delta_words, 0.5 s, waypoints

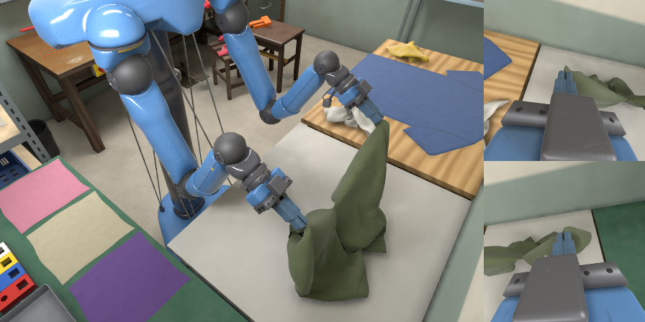R 108 601 385, 67 53 -52, -62 0 -79, 3. L 386 601 746, 67 53 -52, -61 0 -79, 2. Base. Camera 1047, -2 72 69, 100 3 0

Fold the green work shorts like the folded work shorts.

R up 16 away 1 tipaway 0 open 3 L up 16 tipaway 0 close 2 B500500500
